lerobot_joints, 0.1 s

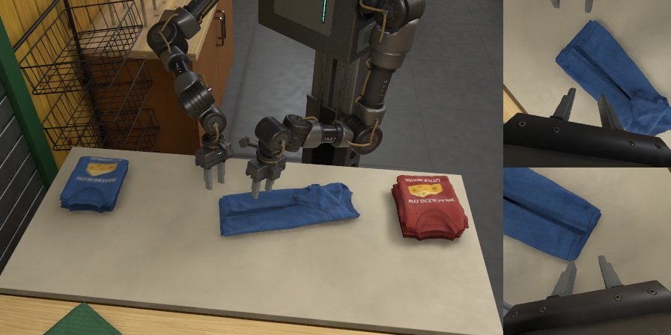R joints 61 10 -95 83 -59 -33 58, 494 -7 107, 20 20 -96, 98 4 21, 42. L joints 7 2 -24 109 15 -107 -85, 444 144 143, 13 -5 -99, -99 9 -14, 42. Torso joints 936. Base. Camera 1184 835 1205, -51 -51 -69, -70 71 0
{"right_j1.pos": 61.0, "right_j2.pos": 9.7, "right_j3.pos": -94.5, "right_j4.pos": 82.5, "right_j5.pos": -58.8, "right_j6.pos": -32.9, "right_j7.pos": 58.3, "right_grip.pos": 38, "left_j1.pos": 6.9, "left_j2.pos": 2.0, "left_j3.pos": -24.0, "left_j4.pos": 108.9, "left_j5.pos": 14.7, "left_j6.pos": -106.7, "left_j7.pos": -85.5, "left_grip.pos": 38, "t1.pos": 936.3, "forward.pos": 0.0, "left.pos": 0.0, "turn_left.pos": 0.0}

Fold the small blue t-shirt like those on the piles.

{"right_j1.pos": 61.9, "right_j2.pos": 8.8, "right_j3.pos": -94.8, "right_j4.pos": 80.5, "right_j5.pos": -60.4, "right_j6.pos": -29.5, "right_j7.pos": 64.8, "right_grip.pos": 41, "left_j1.pos": 9.5, "left_j2.pos": 1.9, "left_j3.pos": -23.2, "left_j4.pos": 105.7, "left_j5.pos": 13.6, "left_j6.pos": -108.2, "left_j7.pos": -87.8, "left_grip.pos": 41, "t1.pos": 936.1, "forward.pos": 0.0, "left.pos": 0.0, "turn_left.pos": 0.0}
